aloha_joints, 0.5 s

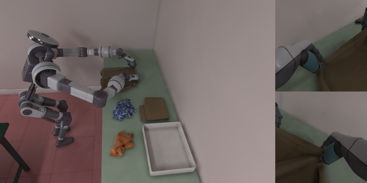R joints 110 51 -89 95 33 -50 79, 918 -247 39, 28 12 -95, 95 -17 26, 0, tips 22 53 151, 29 72 155, 6 67 152. L joints 98 21 -59 58 72 -44 -4, 1023 31 31, 13 -27 -95, -83 50 -25, 0, tips 23 -51 151, 29 -71 155, 6 -68 153. Torso joints 351. Base. Camera 137 -1584 1371, 38 62 -69, 88 -47 6
[1.715, 0.370, -1.030, 1.016, 1.263, -0.761, -0.078, 0.00, 0.023, -0.051, 0.151, 0.029, -0.071, 0.155, 0.006, -0.068, 0.153, 1.913, 0.882, -1.557, 1.658, 0.574, -0.876, 1.377, 0.00, 0.022, 0.053, 0.151, 0.029, 0.072, 0.155, 0.006, 0.067, 0.152, 0.351, 0.000, 0.000, 0.000]

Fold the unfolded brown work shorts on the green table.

[1.715, 0.372, -1.032, 1.020, 1.256, -0.760, -0.071, 0.00, 0.024, -0.069, 0.144, 0.029, -0.055, 0.148, 0.007, -0.064, 0.150, 1.912, 0.881, -1.555, 1.660, 0.571, -0.880, 1.380, 0.00, 0.024, 0.070, 0.144, 0.029, 0.056, 0.148, 0.007, 0.065, 0.151, 0.351, 0.000, 0.000, 0.000]
